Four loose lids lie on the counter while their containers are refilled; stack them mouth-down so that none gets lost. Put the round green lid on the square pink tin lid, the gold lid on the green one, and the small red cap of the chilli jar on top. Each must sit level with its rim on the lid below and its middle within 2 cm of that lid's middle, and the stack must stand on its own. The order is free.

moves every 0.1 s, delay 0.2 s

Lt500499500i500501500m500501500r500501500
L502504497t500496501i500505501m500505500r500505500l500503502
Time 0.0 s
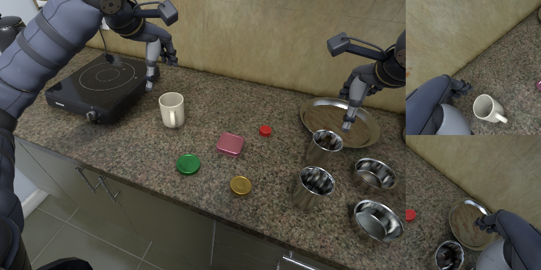C546 R579579346500600500538500592096t515488623i521606624m504606625r487607622l472604602e613571268 L474571371500600500461500408096t515512623i521394624m504394625r487393622l472396602e402566324

L505512492t500495501i500505501r500505500
L509522485i500503501m500500501r500504500l500504502
L513532478t500493502i500504501m500500501r500502500
L515539475t500499500i500501500m500502500
L515541476
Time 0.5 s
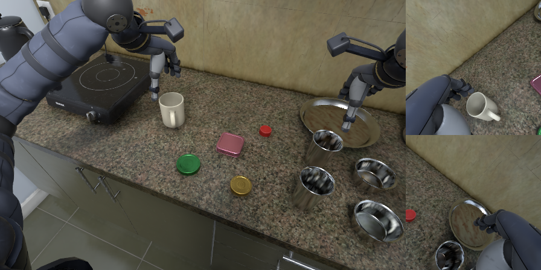C546 R579580346500600500538500592096t515488623i521606624m504606625r487607622l472604602e613571268 L478580365500600500461500408093t515506625i521400626m504396626r488399622l472400605e400569322

L514541477
L513542478
L512544481
L511545483
L508545486
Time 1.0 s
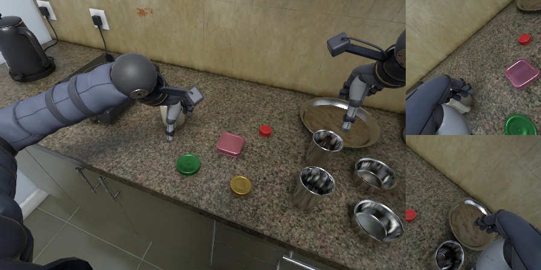C546 R579580346500600500538500592096t515488623i521606624m504606625r487607622l472604602e613571268 L485603353500600500461500408091t515506624i521400625m504400626r488399622l472400605e399578318

L506543490
L504535494
L502525497e498506495
L500514499
hold
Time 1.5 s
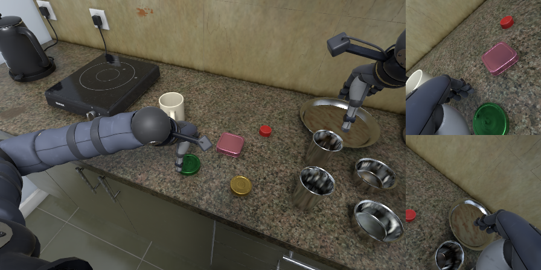C546 R579580346500600500538500592096t515488623i521606624m504606625r487607622l472604602e613571268 L489623348500600500461500408091t515506624i521400625m504400626r488399622l472400605e399586314

hold
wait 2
L500500500t500498500i500502500m500503500r500503500l500499500
L500502500t500493501i500503501m500501500l500502501
L500505500t500498500i500502500m500502500l500499500
L501506500l500502501
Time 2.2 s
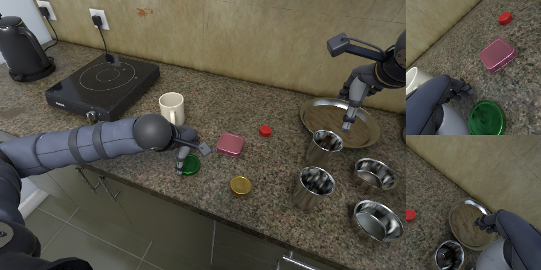C546 R579580346500600500538500592096t515488623i521606624m504606625r487607622l472604602e613571268 L488625348500600500461500408087t515504624i521402626m504401626r488402622l472400605e399587314

L501506500
L500506500
L500506500
L500505500
L500505500
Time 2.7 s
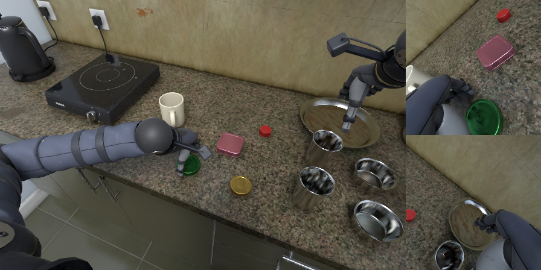C546 R579580346500600500538500592096t515488623i521606624m504606625r487607622l472604602e613571268 L489628348500600500461500408086t515503624i521403625m504402626r488402622l472402606e399588313

L500505500
L500506500
L500508500499499500500
L500500500499500500500
hold
